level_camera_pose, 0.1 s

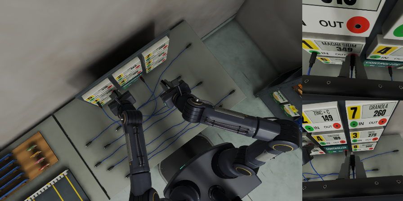R 41 975 192, -42 71 57, 80 0 59, 11. L -184 1084 168, -42 71 56, 81 1 59, 10. Base. Camera 1260, -2 99 12, 100 2 0
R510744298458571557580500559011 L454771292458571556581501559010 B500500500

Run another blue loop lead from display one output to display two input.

R510744298458571557580500559000 L454771292458572556581501559022
